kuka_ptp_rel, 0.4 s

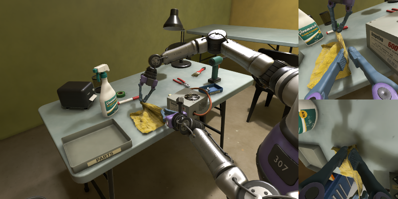R joints -52 114 38 79 -56 54 85, 569 -501 63, 39 25 -88, -92 2 -40, 2. L joints 66 -16 -84 66 26 -17 -142, 476 -355 63, 33 -92 -21, -94 -34 1, 2. Torso joints 39. Camera 582 389 548, -5 -88 -48, -99 9 -7

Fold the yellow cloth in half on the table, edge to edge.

R: GRIP(0.0)
L: GRIP(0.3)
